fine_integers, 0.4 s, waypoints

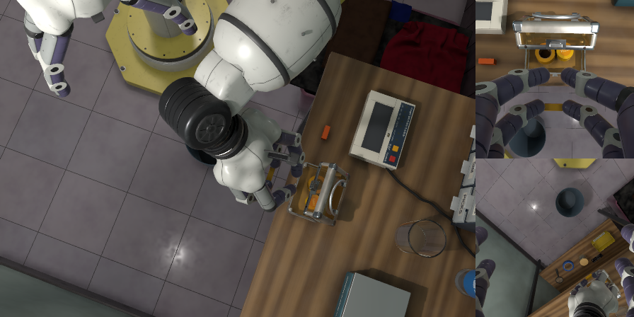R 549 -158 333, 0 0 -100, -5 100 0, 202, tips 29 -117 235, 29 116 235, -29 116 235, -29 -116 235. L 848 25 79, 35 35 -87, 71 -71 0, 15, tips 29 21 232, 29 -20 232, -29 -29 235, -29 26 234. Camera 918 -110 959, -16 7 -98, 43 90 0
54891,-15805,33269,733,-31407,-3,20170,2948,-11659,23465,2948,11636,23472,-2948,11636,23472,-2948,-11635,23473,84770,2502,7860,-26409,-10930,-7034,1546,2948,2097,23228,2948,-2009,23181,-2948,-2906,23457,-2948,2551,23422

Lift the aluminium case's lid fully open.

54899,-15813,33260,733,-31408,-6,20170,2948,-11659,23465,2948,11635,23473,-2948,11635,23473,-2948,-11635,23473,86999,4569,7012,-26431,-10972,-6952,1541,2948,2092,23223,2948,-2022,23137,-2948,-2090,23197,-2948,1717,23133
